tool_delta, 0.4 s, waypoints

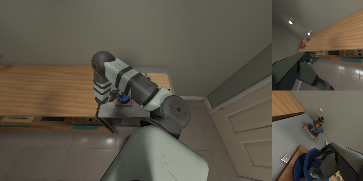R -134 655 409, 10 99 10, 25 -13 96, 10, tips 14 23 90, 14 55 92, 5 36 60, -8 34 53. L -532 313 -29, 0 100 0, 81 0 -59, 81, tips 13 10 103, 18 -89 104, 3 -89 105, -11 -90 102. Base. Head -54 55. Camera 734, 0 82 57, 100 0 0

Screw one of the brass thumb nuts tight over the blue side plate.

R499501496500500500499i500500500m500500501r500500503 L500500500500500500500
